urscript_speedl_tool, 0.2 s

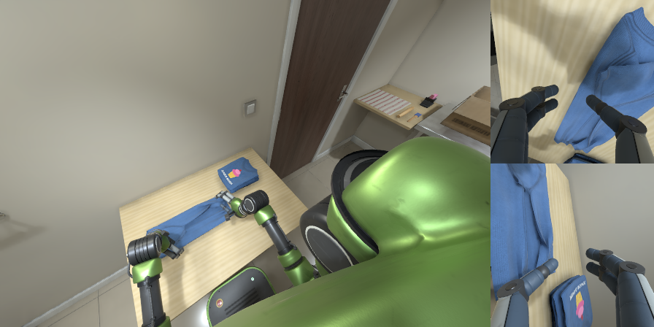R -117 730 356, -78 41 48, -20 -88 43, 41, tips 0 -30 145, 12 29 147, -12 28 147. L -305 786 167, 24 97 3, -73 16 66, 41, tips 0 29 146, 12 -28 147, -12 -29 147. Base. Camera 1737, 0 78 63, 100 0 0

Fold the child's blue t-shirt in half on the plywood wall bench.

speedl(in_tool([-0.014, -0.010, 0.009, 0.05, -0.36, 0.61]), a=5) # right
rq_move(172) # right
set_thumb([0.000, 0.000, 0.000]) # right
set_index([0.000, 0.000, 0.000]) # right
set_middle([0.000, 0.000, 0.000]) # right
speedl(in_tool([-0.059, 0.009, -0.012, 0.10, -0.50, -0.52]), a=5) # left
rq_move(173) # left
set_thumb([0.000, 0.000, 0.000]) # left
set_index([0.000, 0.000, 0.000]) # left
set_middle([0.000, 0.000, 0.000]) # left
set_base([0.000, 0.000, 0.00])
